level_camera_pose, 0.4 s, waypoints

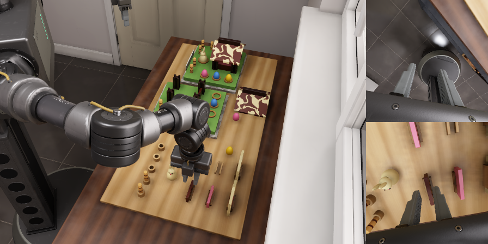R 26 931 642, 0 100 1, 96 0 -29, 22. L -229 796 1317, 0 100 0, 29 0 -96, 40. Camera 1006, 0 73 69, 100 0 0
R507733411500600501596500471022 L443699579500600500529500404040

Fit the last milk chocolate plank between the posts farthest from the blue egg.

R506736408500600500596500471022
